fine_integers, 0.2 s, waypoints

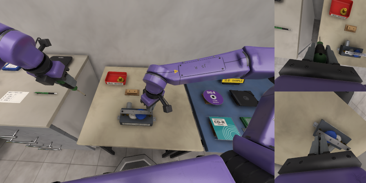R 362 -111 121, 0 0 -100, -52 86 0, 8. L 460 234 254, 30 -7 -95, -20 -98 0, 35. Base. Head -8 52. Camera 125 -11 574, 61 -9 -79, -15 -99 0
36243,-11113,12104,8421,-30248,-64,768,45979,23447,25409,30530,-3058,4872,3540,0,0,0,-1462,9077

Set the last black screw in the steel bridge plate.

36208,-10986,11990,8715,-30146,-67,0,45929,23557,25530,30526,-3058,4879,2549,29,0,-4,-1459,9077
